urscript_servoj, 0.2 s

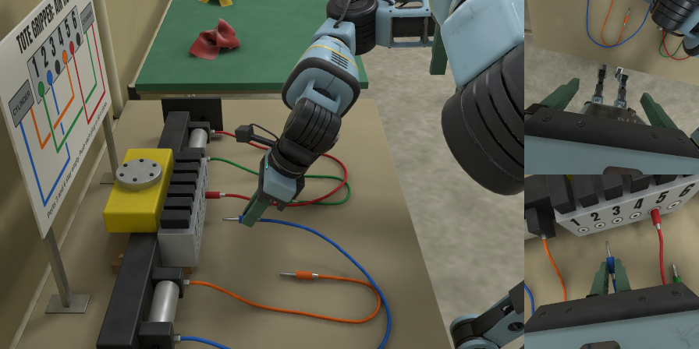R joints 112 17 -100 94 -124 76 -94, 581 -32 81, 49 -1 -87, -2 -100 0, 12. L joints 142 23 -70 116 125 -105 101, 309 66 377, 0 0 -100, 0 -100 0, 110. Torso joints 413. Camera 537 752 713, 2 -82 -57, -100 -2 -2
servoj([1.9601, 0.2910, -1.7392, 1.6449, -2.1692, 1.3230, -1.6417]) # right
rq_move(227) # right
servoj([2.4712, 0.4079, -1.2215, 2.0205, 2.1890, -1.8246, 1.7685]) # left
rq_move(0) # left
set_torso([0.413])

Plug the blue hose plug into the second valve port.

servoj([1.9321, 0.2443, -1.7489, 1.5220, -2.1810, 1.2621, -1.7034]) # right
rq_move(255) # right
servoj([2.4718, 0.4069, -1.2214, 2.0200, 2.1892, -1.8242, 1.7691]) # left
